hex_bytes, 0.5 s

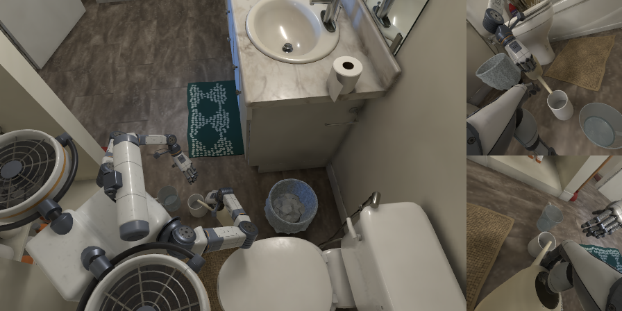R -130 1394 477, 18 98 -12, -88 21 42, 0, tips 17 41 121, 21 52 125, 5 52 124, -12 48 120, -27 51 109. L -320 1363 656, -14 98 -16, -74 0 67, 96, tips 14 27 114, 21 -121 114, 4 -122 115, -13 -122 112, -28 -118 91. Camera 1645, -2 87 49, 100 3 0

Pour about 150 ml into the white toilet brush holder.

7F48077E487A7FB809FFF8008008008008008008008008007FB80D813800800800800800800800800800004800800800800800800800800800800800800800800800
